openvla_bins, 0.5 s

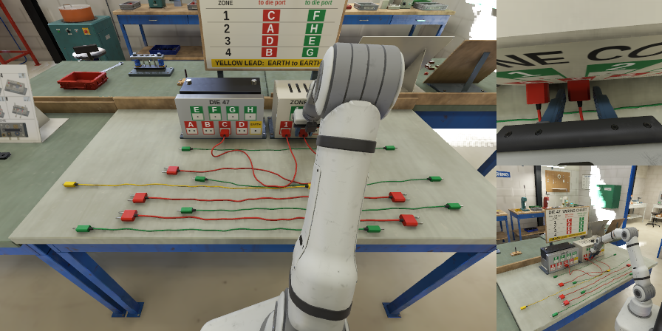R 213 -127 870, 0 38 93, 100 -1 0, 43. Base. Camera 550, 0 -74 -68

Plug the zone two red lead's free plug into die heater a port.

127 121 102 128 128 128 99 128 128 128
